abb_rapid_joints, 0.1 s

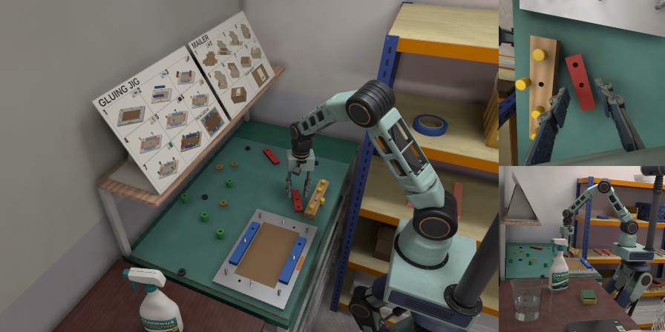R joints -1 34 -30 107 23 45 24, 467 -182 70, 0 0 -100, 91 41 0, 48. Torso joints 367. Base. Camera 186 829 1010, 34 -71 -62, -91 -41 -3
MoveAbsJ [-0.8,33.6,-29.7,107.4,22.9,44.8,24.3], vmax, fine, tool0;
g_MoveTo 47.8;
Set_torso [366.6];
Set_base [0.0,0.0,0.0];

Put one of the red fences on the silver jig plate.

MoveAbsJ [0.3,35.5,-28.4,107.9,24.1,42.5,23.1], vmax, fine, tool0;
Set_base [0.0,0.2,0.0];
